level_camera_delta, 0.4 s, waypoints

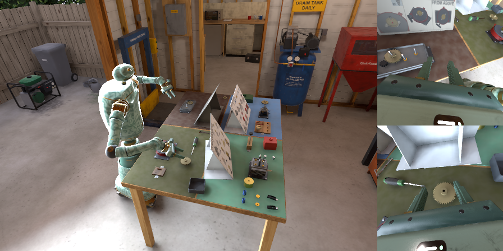R -98 1058 1207, 82 56 10, 12 0 -99, 65. L -205 995 1992, 57 58 -58, -71 0 -70, 38. Base. Camera 1150, -3 56 83, 100 5 0

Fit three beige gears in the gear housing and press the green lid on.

R503505500500500501500 L500500500 B500500500
